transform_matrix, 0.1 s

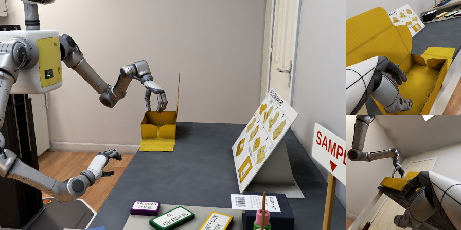R 466 -217 695, 38 81 -44, 19 40 90, 49, tips 13 18 134, 24 83 136, 6 83 135, -11 83 131. L 591 98 864, -3 -19 -98, -89 44 -6, 43, tips 14 -22 134, 25 -81 135, 6 -81 135, -11 -81 131. Base. Camera 891 -1530 1275, -12 96 -26, 99 12 -1
right matrix: -0.905 0.190 0.381 0.466 0.426 0.399 0.812 -0.217 0.003 0.897 -0.442 0.695; gripper: 0.049; thumb: 0.013 0.018 0.134; index: 0.024 0.083 0.136; middle: 0.006 0.083 0.135; ring: -0.011 0.083 0.131
left matrix: -0.447 -0.894 -0.025 0.591 -0.876 0.443 -0.192 0.098 0.183 -0.064 -0.981 0.864; gripper: 0.043; thumb: 0.014 -0.022 0.134; index: 0.025 -0.081 0.135; middle: 0.006 -0.081 0.135; ring: -0.011 -0.081 0.131
base: 0.000 0.000 0.000

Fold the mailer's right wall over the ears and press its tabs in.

right matrix: -0.905 0.190 0.381 0.466 0.426 0.399 0.812 -0.217 0.002 0.897 -0.442 0.695
left matrix: -0.315 -0.949 -0.023 0.579 -0.915 0.310 -0.257 0.098 0.251 -0.060 -0.966 0.864; gripper: 0.034; thumb: 0.014 -0.021 0.134; index: 0.025 -0.081 0.136; middle: 0.006 -0.080 0.135; ring: -0.011 -0.080 0.131
